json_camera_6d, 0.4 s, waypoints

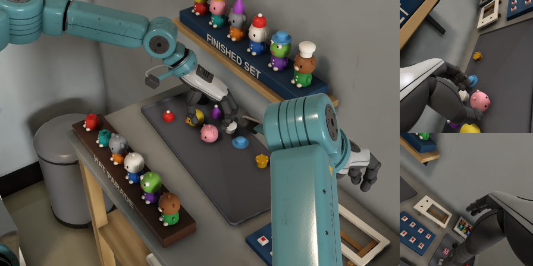R 189 92 773, 0 75 66, 82 -38 43, 96, tips 15 -12 123, 21 106 124, 4 106 125. L 22 -27 1198, 0 75 67, -98 -11 13, 50, tips 15 -14 124, 24 -79 125, 7 -79 125. Base. Camera 832, 0 -75 -66
{"right": {"position": [0.189, 0.092, 0.773], "rotation": [-0.573, -0.542, 0.615, 0.819, -0.382, 0.427], "gripper": 0.096, "thumb": [0.015, -0.012, 0.123], "index": [0.021, 0.106, 0.124], "middle": [0.004, 0.106, 0.125]}, "left": {"position": [0.022, -0.027, 1.198], "rotation": [-0.174, 0.656, -0.734, -0.985, -0.113, 0.133], "gripper": 0.050, "thumb": [0.015, -0.014, 0.124], "index": [0.024, -0.079, 0.125], "middle": [0.007, -0.079, 0.125]}, "base": [0.000, 0.000, 0.000]}

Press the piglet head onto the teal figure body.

{"right": {"position": [0.188, 0.092, 0.773], "rotation": [-0.573, -0.542, 0.615, 0.820, -0.382, 0.427], "gripper": 0.096, "thumb": [0.015, -0.012, 0.123], "index": [0.021, 0.106, 0.124], "middle": [0.004, 0.106, 0.125]}, "left": {"position": [0.022, -0.006, 1.217], "rotation": [-0.174, 0.657, -0.734, -0.985, -0.114, 0.132], "gripper": 0.037, "thumb": [0.015, -0.021, 0.124], "index": [0.024, -0.072, 0.125], "middle": [0.007, -0.071, 0.125]}, "base": [0.000, 0.000, 0.000]}
